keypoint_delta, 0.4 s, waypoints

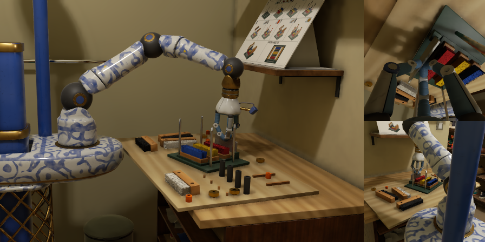R 166 353 1495, -5 100 8, -80 1 -60, 1, tips 0 -15 145, 5 2 146, -6 2 146. Base. Camera 445, 0 20 98, 100 -3 0

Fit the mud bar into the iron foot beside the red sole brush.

R495505506508500493501500488t500508495i483491488m515493489
